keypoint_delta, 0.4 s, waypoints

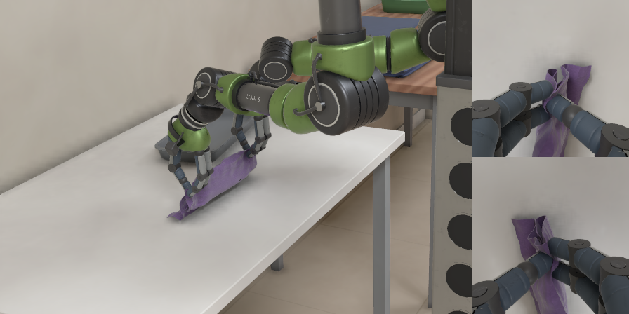R -11 639 1673, -6 100 4, 80 7 -60, 0, tips 0 -6 146, 12 6 147, -12 6 148. L -137 640 1480, -6 100 4, -87 -7 48, 0, tips 0 5 146, 12 -6 147, -12 -6 147. Base. Camera 718, -3 37 93, 100 7 0

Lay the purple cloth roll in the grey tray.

R499496501498499502505500497t500523486i500481490m500481490 L498496501501499499501499499t500478487i500519490m500517491 B500500500
